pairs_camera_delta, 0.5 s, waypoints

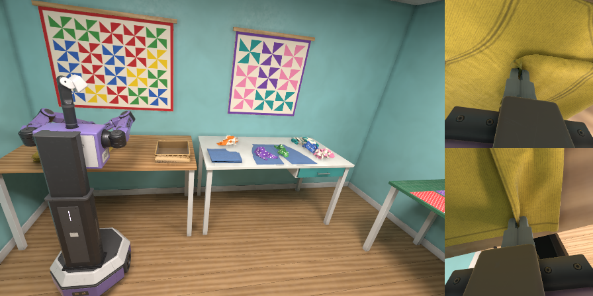R -1034 118 1661, -9 91 40, 99 5 12, 4. L -1134 8 1913, -9 92 39, 79 -17 58, 4. Base. Camera 881, 9 -91 -39

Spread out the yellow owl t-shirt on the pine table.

R: position x=+2 y=-2 z=+0 grip=-4 | L: position x=+6 y=-3 z=+1 rotation rx=-0.1 ry=+0.1 rz=+0.0 grip=+2 | base forward=+0 left=+0 turn_left=+0.0
